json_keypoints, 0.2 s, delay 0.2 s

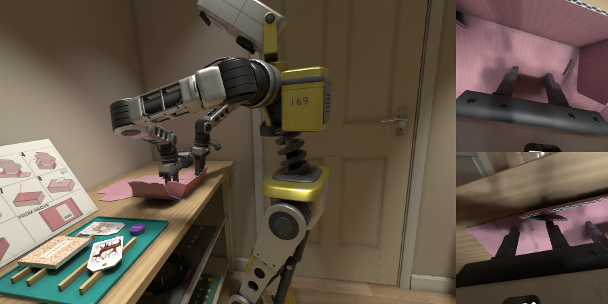R 427 -91 851, 17 5 -98, -27 96 0, 50. L 441 74 815, 0 0 -100, -30 95 0, 50. Base. Camera -211 703 1141, 50 -84 -20, -86 -50 -6
{"right": {"points": [407.4, -97.1, 968.8, 436.8, -125.0, 850.6, 418.0, -57.7, 850.6]}, "left": {"points": [441.5, 74.9, 934.8, 430.6, 107.7, 814.7, 451.6, 41.2, 814.9]}, "base": [0.0, 0.0, 0.000]}

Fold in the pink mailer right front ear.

{"right": {"points": [433.1, -131.9, 975.6, 462.2, -159.8, 857.3, 443.3, -92.5, 857.5]}, "left": {"points": [442.2, 78.6, 922.8, 431.2, 111.5, 802.7, 452.0, 44.8, 802.9]}, "base": [-0.1, 0.0, 0.000]}
